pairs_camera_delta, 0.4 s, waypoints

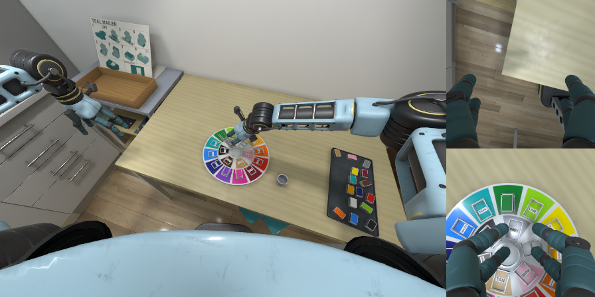R 63 -55 654, -24 17 96, 82 -48 29, 30, tips 19 -23 131, 19 23 131, -19 22 131, -19 -23 131. L -423 -71 532, 0 53 85, 100 4 -3, 112, tips 19 66 131, 19 -66 131, -19 -66 131, -19 66 131. Base. Camera 611, 0 -52 -85

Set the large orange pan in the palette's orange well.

R: position x=+139 y=+93 z=-62 rotation rx=-0.6 ry=-0.5 rz=-0.7 grip=+1 thumb thumb_x=+0 thumb_y=+0 thumb_z=+0 index index_x=+0 index_y=+0 index_z=+0 middle middle_x=+0 middle_y=+0 middle_z=+0 ring ring_x=+0 ring_y=+1 ring_z=+0 | L: position x=+0 y=+0 z=+0 rotation rx=+0.1 ry=+0.0 rz=+0.0 | base forward=+0 left=+0 turn_left=+0.0
